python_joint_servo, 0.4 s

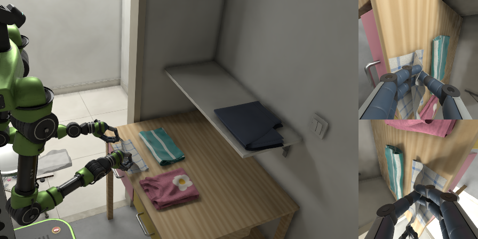R joints -22 -20 112 14 -1 167, 512 -45 813, 72 30 -63, -59 -23 -78, 0, tips 0 -4 145, 12 3 146, -12 3 147. L joints -8 -24 115 29 -1 150, 517 158 813, 76 -11 -64, 63 -11 77, 0, tips 0 5 146, 12 -2 147, -12 -3 147. Torso joints 547. Base. Camera -46 -1356 2104, 43 69 -58, 88 -46 10
right.servo_j([-0.383, -0.357, 1.963, 0.243, -0.019, 2.906])
right.gripper.move(0.000)
right.move_thumb(0.000, -0.004, 0.145)
right.move_index(0.012, 0.003, 0.146)
right.move_middle(-0.012, 0.003, 0.147)
left.servo_j([-0.144, -0.423, 2.015, 0.502, -0.017, 2.622])
left.gripper.move(0.000)
left.move_thumb(0.000, 0.005, 0.146)
left.move_index(0.012, -0.002, 0.147)
left.move_middle(-0.012, -0.003, 0.147)
torso.move(0.547)
base.move(0.000, 0.000, 0.000)

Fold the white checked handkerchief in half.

right.servo_j([-0.343, -0.305, 1.985, 0.332, -0.201, 2.825])
right.move_thumb(0.000, 0.021, 0.130)
right.move_index(0.012, -0.015, 0.136)
right.move_middle(-0.012, -0.017, 0.136)
left.servo_j([-0.109, -0.371, 2.034, 0.407, -0.191, 2.720])
left.move_thumb(0.000, -0.021, 0.130)
left.move_index(0.012, 0.017, 0.136)
left.move_middle(-0.012, 0.019, 0.135)
